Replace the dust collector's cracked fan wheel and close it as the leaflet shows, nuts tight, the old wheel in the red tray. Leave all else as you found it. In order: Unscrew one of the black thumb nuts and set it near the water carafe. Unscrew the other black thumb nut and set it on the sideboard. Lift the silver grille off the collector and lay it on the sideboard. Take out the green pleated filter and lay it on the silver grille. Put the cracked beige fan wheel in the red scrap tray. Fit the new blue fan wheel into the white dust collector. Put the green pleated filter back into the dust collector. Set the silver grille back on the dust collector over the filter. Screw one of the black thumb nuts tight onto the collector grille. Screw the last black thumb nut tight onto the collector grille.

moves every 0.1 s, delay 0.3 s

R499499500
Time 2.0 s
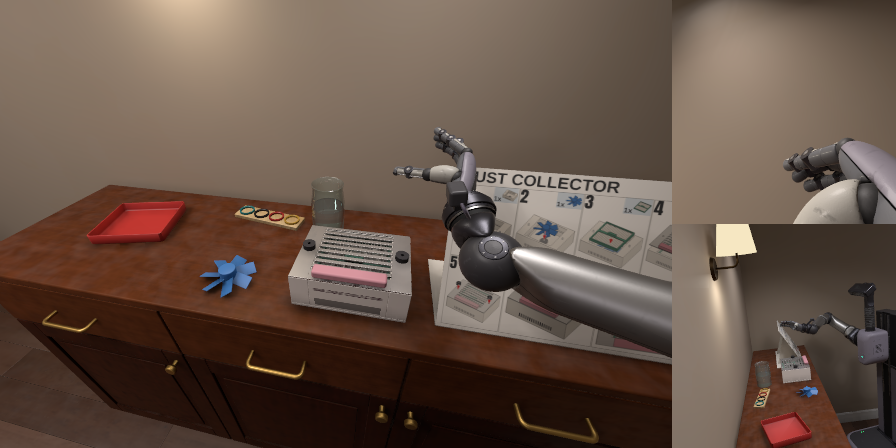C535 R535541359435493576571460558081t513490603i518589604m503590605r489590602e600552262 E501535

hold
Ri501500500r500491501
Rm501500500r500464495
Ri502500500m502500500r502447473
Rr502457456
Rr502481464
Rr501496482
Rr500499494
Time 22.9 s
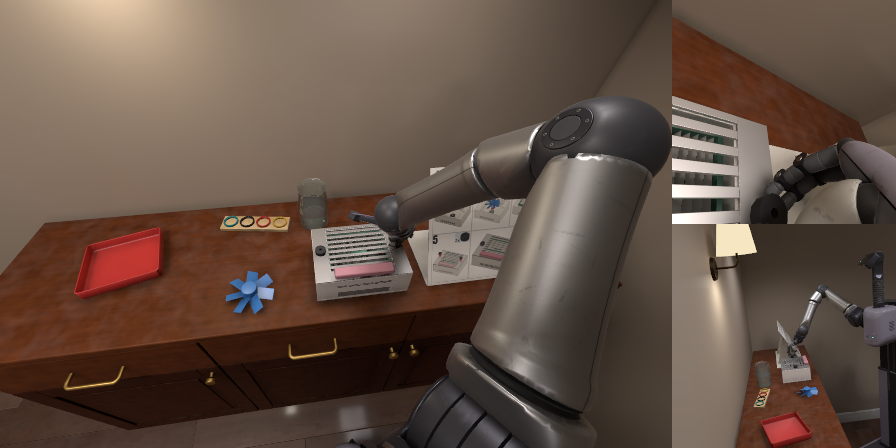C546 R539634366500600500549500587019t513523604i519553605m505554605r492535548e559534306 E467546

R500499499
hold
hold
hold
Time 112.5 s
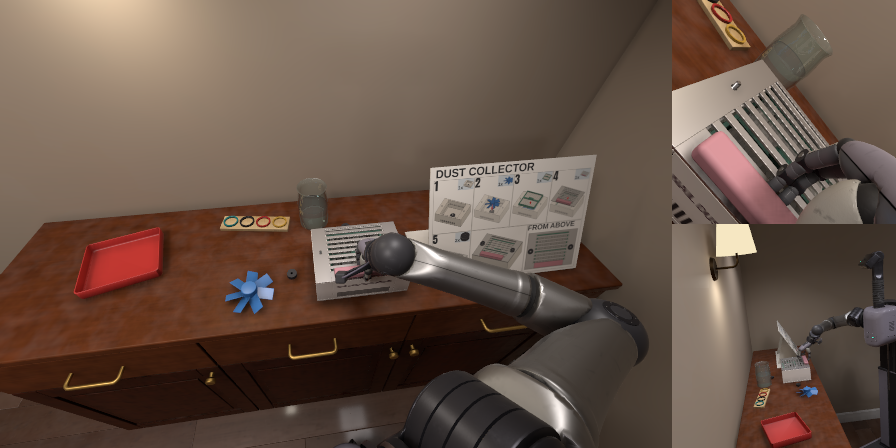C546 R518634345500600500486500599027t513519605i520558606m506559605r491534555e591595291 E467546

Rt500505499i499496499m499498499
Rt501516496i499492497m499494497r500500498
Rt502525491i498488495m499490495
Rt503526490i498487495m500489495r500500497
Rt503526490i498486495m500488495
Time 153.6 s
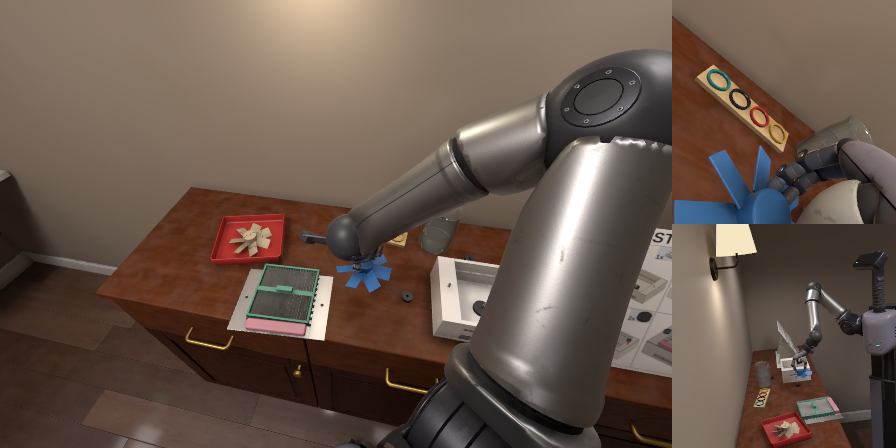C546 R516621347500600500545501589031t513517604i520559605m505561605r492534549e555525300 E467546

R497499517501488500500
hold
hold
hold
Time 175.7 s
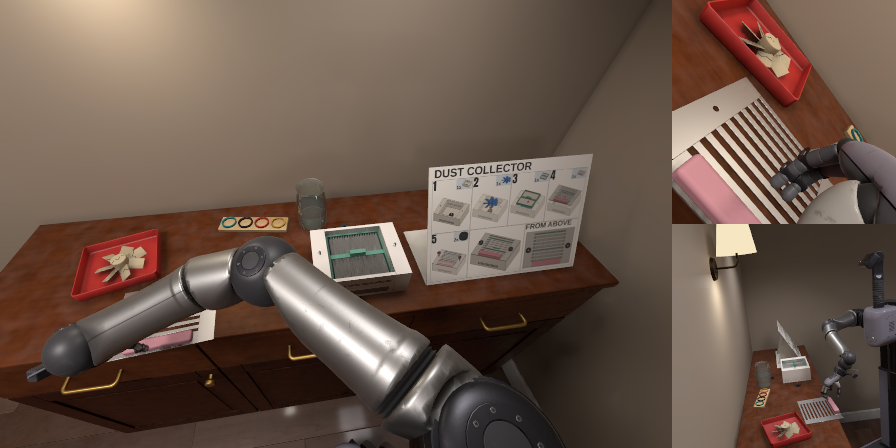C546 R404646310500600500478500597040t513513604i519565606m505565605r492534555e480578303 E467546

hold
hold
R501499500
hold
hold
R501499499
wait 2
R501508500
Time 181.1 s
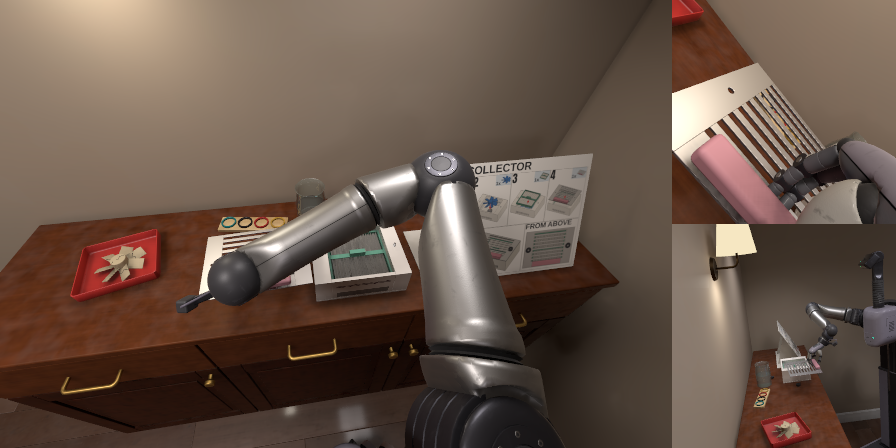C546 R464622329499600506481494598019t513522604i519554606m505554605r492536547e539559325 E467546

R566499518500502499500
R566499518
R565500518
R561503516501502500500
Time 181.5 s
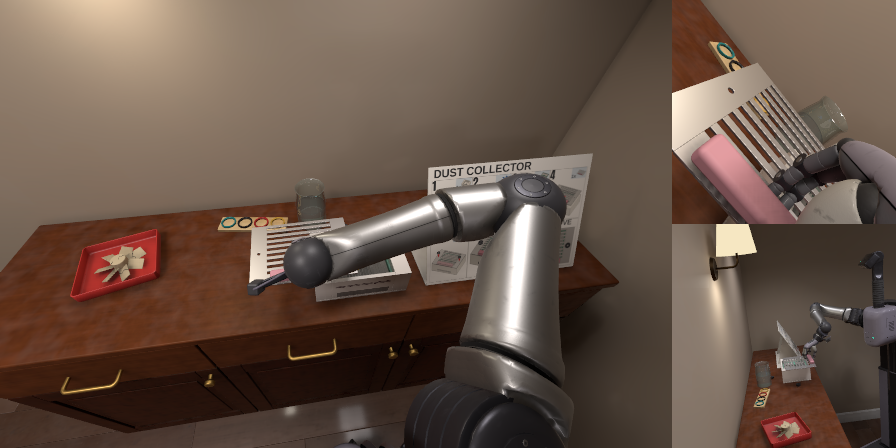C546 R490622337499600506484494598019t513522604i519554606m505554605r492536547e573567314 E467546

R545512512
R527519507
R510517503500500499500
hold
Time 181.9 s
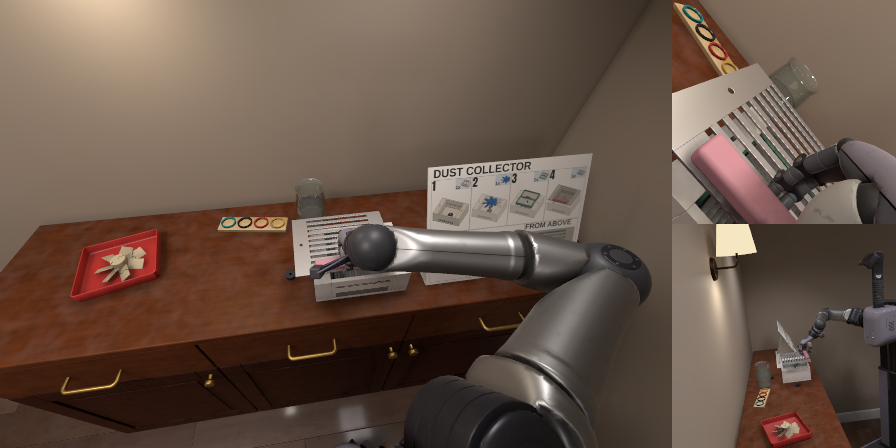C546 R510623343498600506485494599019t513522604i519554606m505554605r492536547e588580299 E467546

hold
R500499499
hold
hold
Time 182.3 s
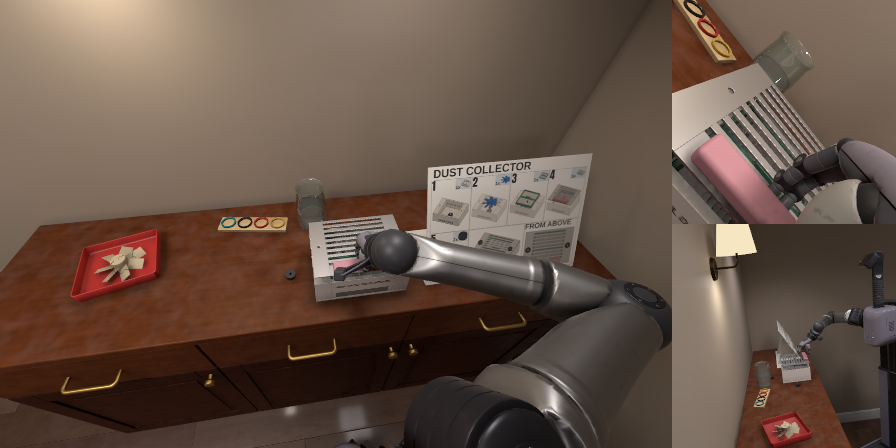C546 R517628345499600506485494599019t513522604i519554606m505554605r492536547e593585293 E467546

hold
hold
R498499499
R497499499
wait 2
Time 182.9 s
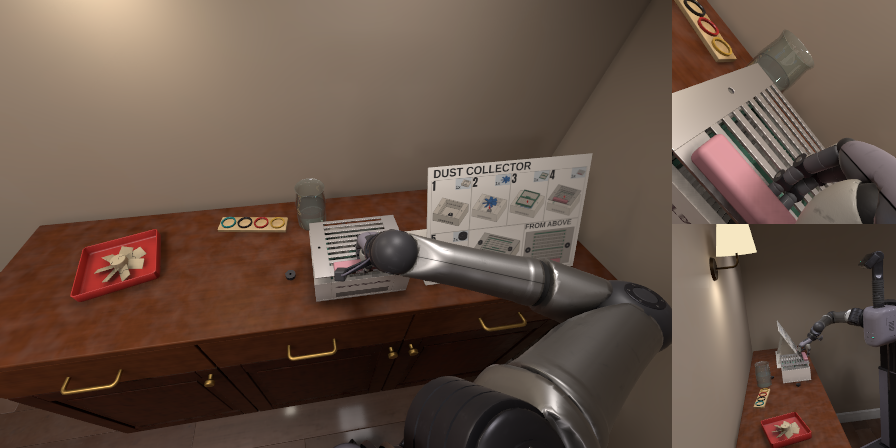C546 R517628345499600506485494599019t513522604i519554606m505554605r492536547e593585292 E467546

hold
R499500500
R499502500499500500500
R499504500
R499504499
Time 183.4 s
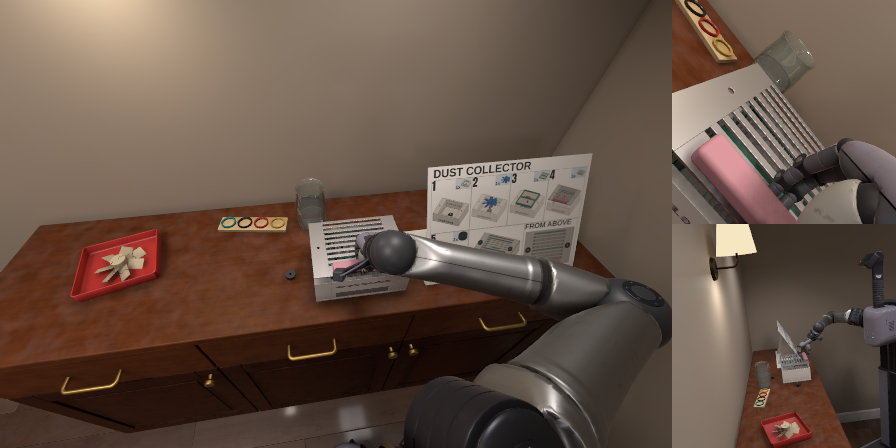C546 R517629345499600506486494599019t513522604i519554606m505554605r492536547e592585293 E467546

R500504499
R500504499
R499505499
R499506500
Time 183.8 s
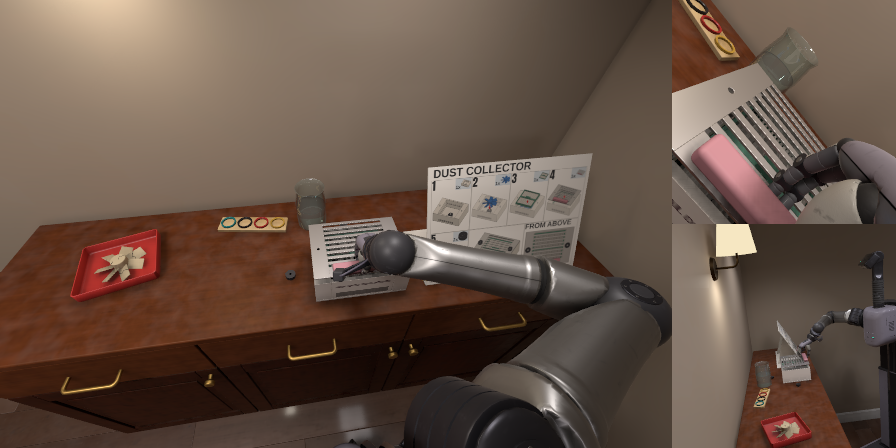C546 R517630345499600504486495599019t513522604i519554606m505554605r492536547e592585293 E467546

R499507500
R499507499
R499505499
hold
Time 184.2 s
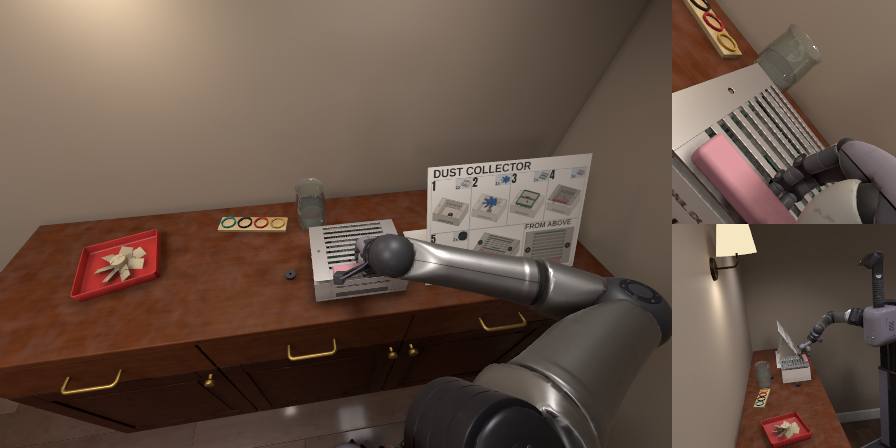C546 R517632345499600505485495599019t513522604i519554606m505554605r492536547e592585293 E467546

hold
hold
R499500499t502513497i499492498m500494498
R499500499500501500500t500499500i500499500m500499500
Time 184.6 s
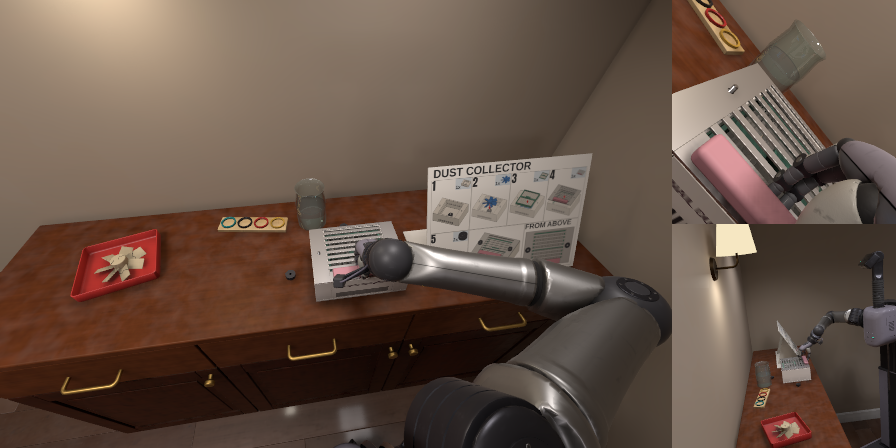C546 R517634345499600505486495599019t513522604i519554606m505554605r492536547e592585294 E467546

Rt500498500i500501500m500501500
R499499499t500498500i500503500m500503500
R499497499t500497500i500504500m500504500
R499493500t500493500i500509500m500508500r500499502
R498483500501501500500t500493500i500509500m500508500r500499504
R493474501502501501500t500496500i500506499r500499504
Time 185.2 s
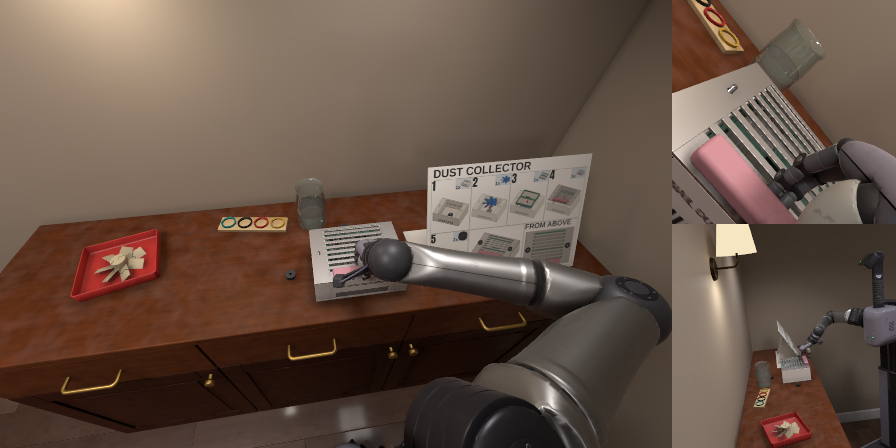C546 R517634345499600504486495599025t512519604i519556606m505557606r492536547e592585294 E467546

R476473504508500503500r500499505
R457478509513500505500r500499504
R442486512516499506500r500499503
R436492515514497506500r500500502e451464551
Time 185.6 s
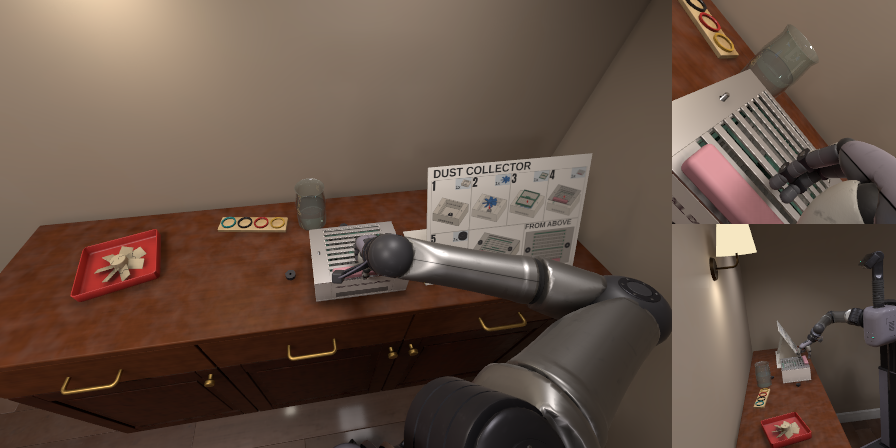C546 R516628345498600506487494599040t512513604i520565605m505565606r492535551e591583296 E467546

R434498516504491501500
R433503516493485495500
R436513516485482491500
R442524515482482491500
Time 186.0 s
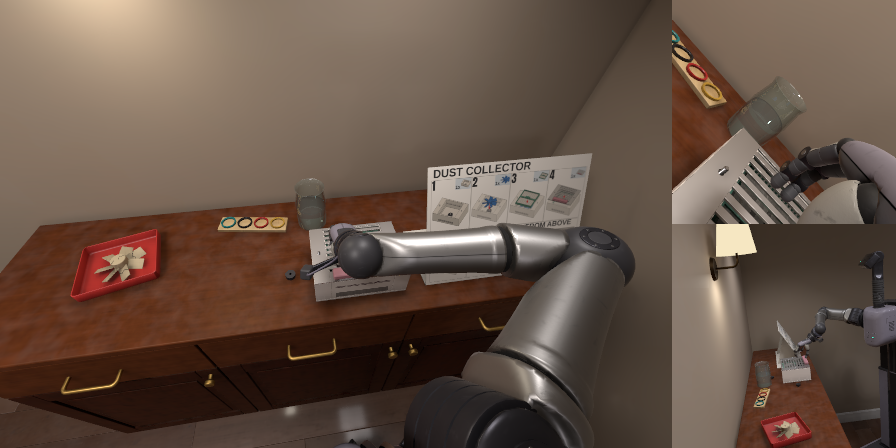C546 R499624349492597521487478597040t512513604i520565605m505565606r492534555e580573309 E467546

R459539511486486494500
R476550506491491497500
R492550502
R499542500e488520506
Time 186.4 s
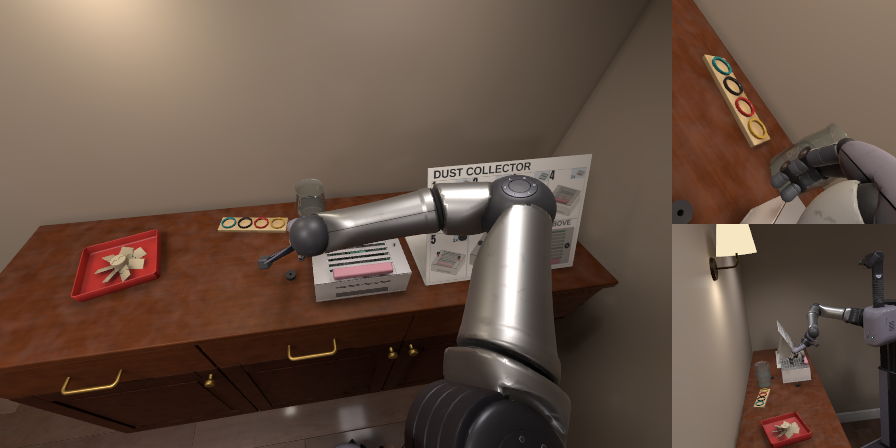C546 R475630355499600505466495594040t512513604i520565605m505565606r492534555e554564323 E467546

R501525499
hold
R500502499
hold
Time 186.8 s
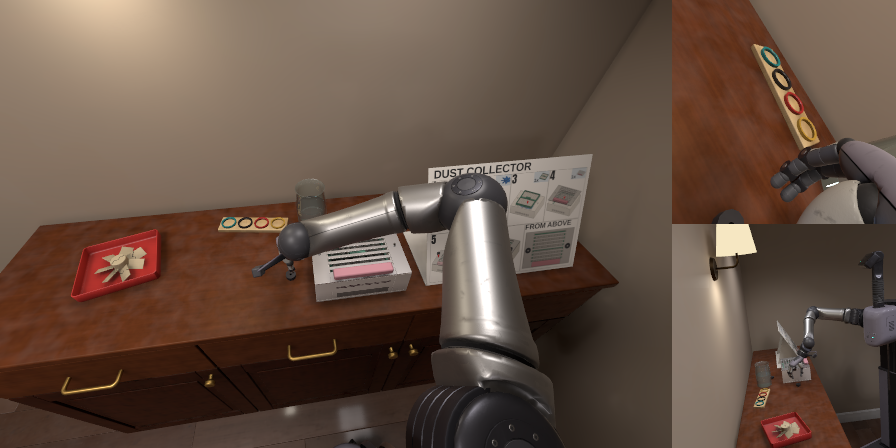C546 R472646356500600500461501592040t512513604i520565605m505565606r492534555e549570325 E467546

hold
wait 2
R500499499
hold
hold
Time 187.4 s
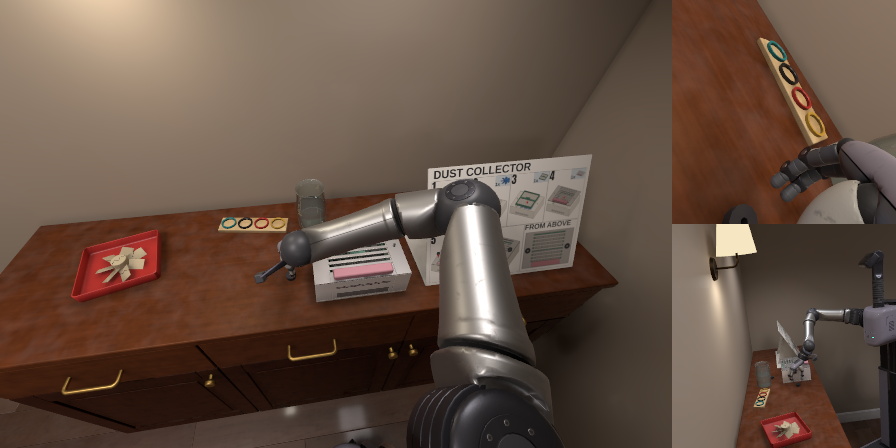C546 R472648356500600500461500592040t512513604i520565605m505565606r492534555e549570326 E467546

R500508498
R499517498
R499523497
R498521498
R499514499
hold
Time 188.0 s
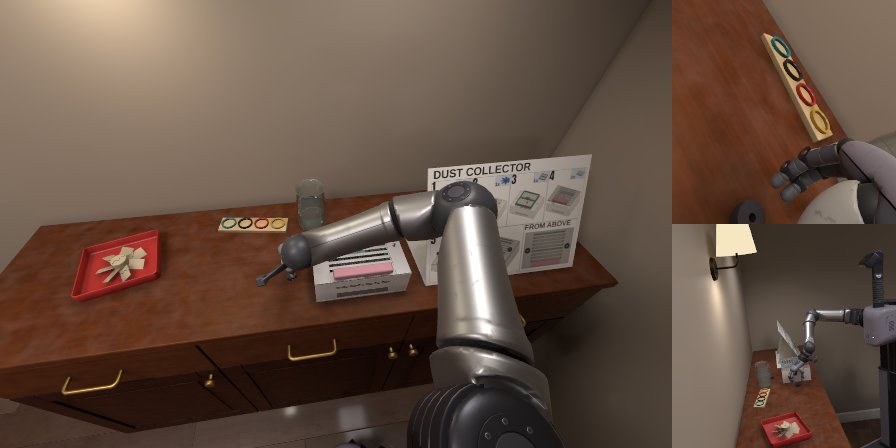C546 R472653356500600500461500592040t512513604i520565605m505565606r492534555e547572326 E467546

hold
hold
Rt500504500i500496500m501495499
Rt500505500m501494499
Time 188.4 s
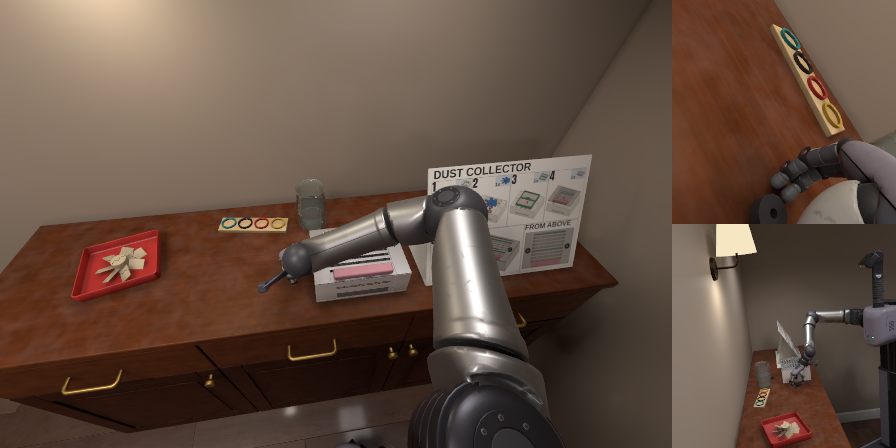C546 R472656355500600500461500592040t512513604i520565605m505565606r492534555e546574326 E467546

Rt500505500i500496500
Rt500504500i500496500m500495500
Rt500504500i500496500m500496500
Rt500504500i500496500m500496500
Rt500504500i500496500m500495500
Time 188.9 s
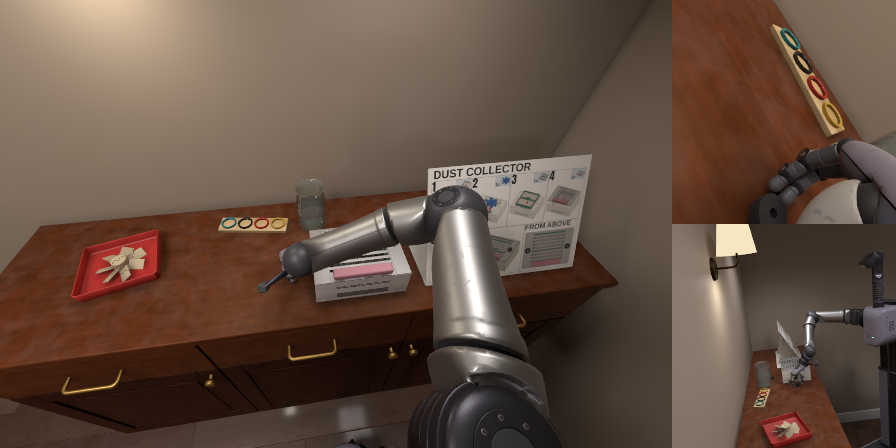C546 R472656355500600500461500592030t512517604i520561605m506560605r492534555e546574326 E467546

Rt500504500i500496500
Rt500499500i500496500m500501500
Ri500498500
Rt500508499m499496499
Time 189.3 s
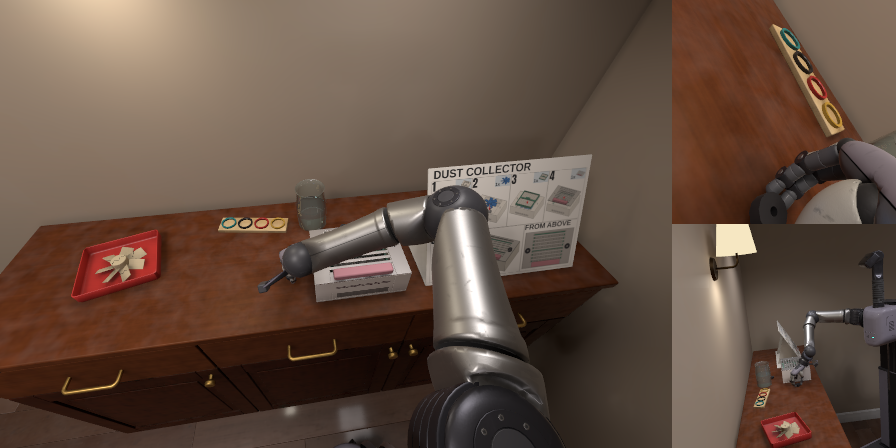C546 R472656355500600500461500592022t513521605i520556605m506555605r492534555e546574326 E467546

Rt501514497i500497499m499493498r500500497
R499498499t501510498i500498499m500495499
R499487499t501509498i499496499
R499472499t501511497i499495498m500495498r500500498
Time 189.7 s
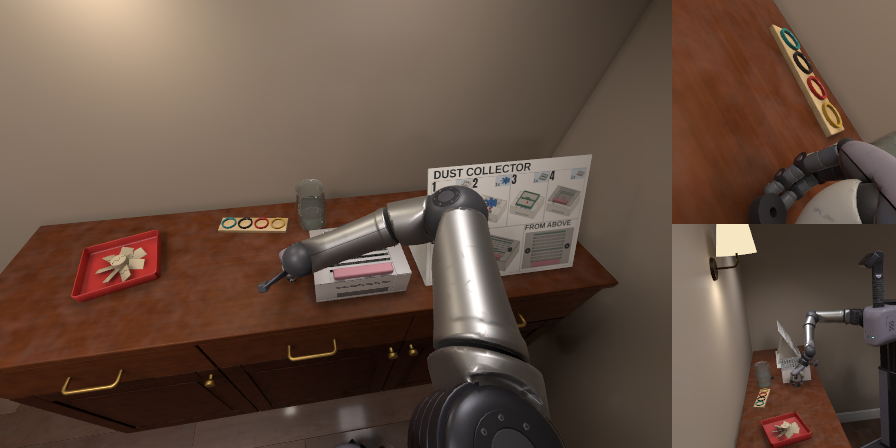C546 R472656355500600500461500592021t512522605i520555605m505554605r492534555e546574326 E467546

R500454499m500494498r500500498
R501442499501501500500i499494499r500500498e516479493
R506435499501504500500r500500498
R514437500501506501500t501512497i499494499m499493498r500500498
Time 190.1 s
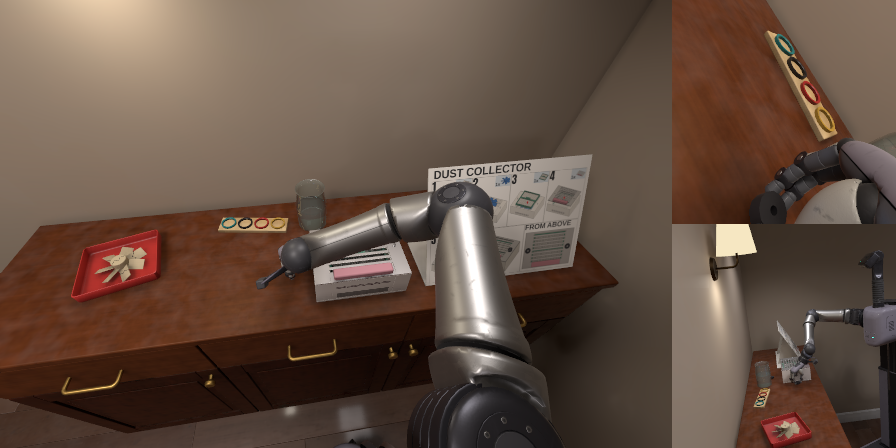C546 R471651355500600500461500592019t513523604i520555605m505554605r492534552e547572326 E467546

R531454503501504501500t501514496i499493498m499493497r500500498
R545475505501498500500t501515495i499492497m499492496r500501498
R548495506500487499500t501516495
R539504505498479498500m500493497
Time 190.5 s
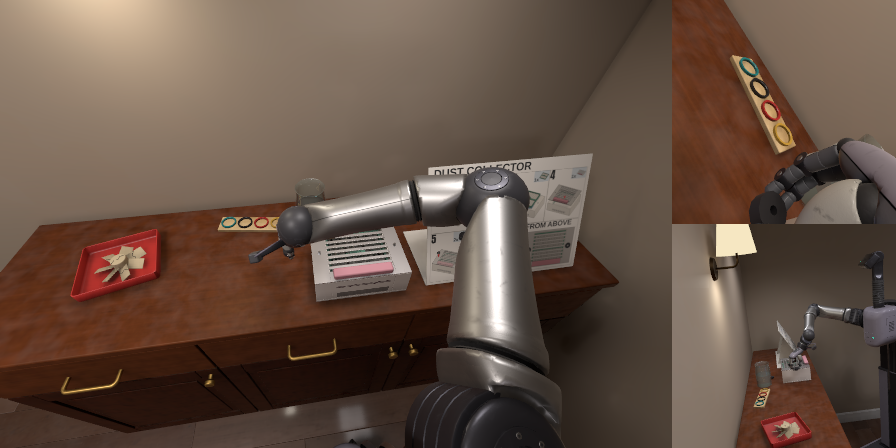C546 R476627356499600501465498594019t513523604i519555605m505554605r492534549e557563322 E467546

R522505502498482499500r499501499
R509502501499490499500
hold
hold
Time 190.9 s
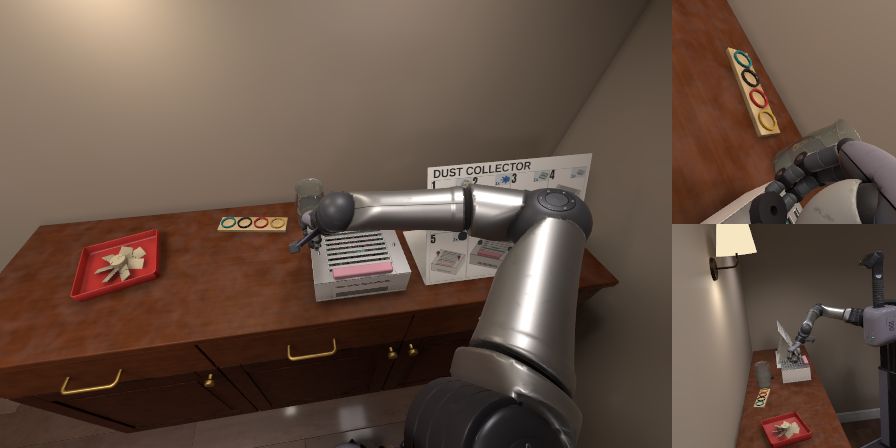C546 R490627358500600500449500586019t513523604i519555605m505553605r492535547e572567314 E467546

hold
R498504499
R497508499
R497511499
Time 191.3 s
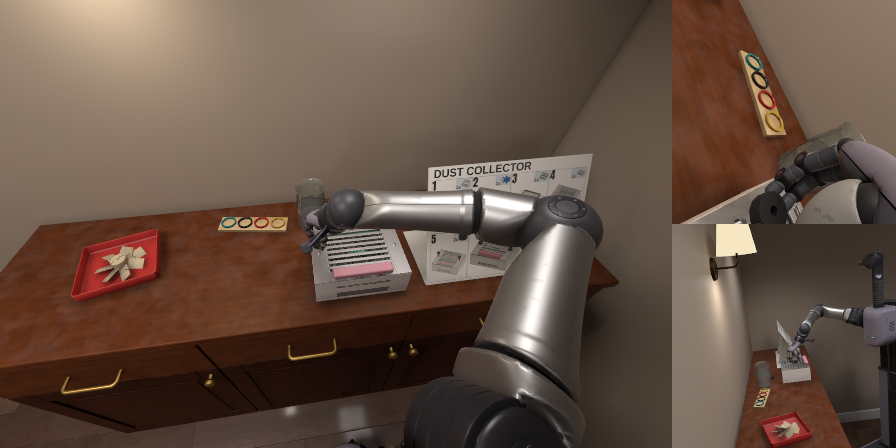C546 R491627358500600500446500584019t513523604i519555605m505553605r491536547e574568314 E467546

R498510499
R499508499
R499506499
R499505499
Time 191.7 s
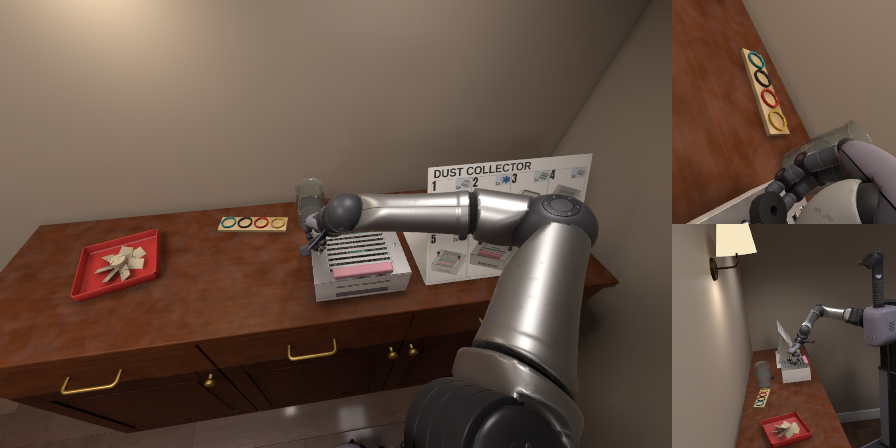C546 R490630358500600500446500584019t513523604i519555605m505553605r491536547e572568315 E467546

R499505499
R500505499
R500505499
R500505499
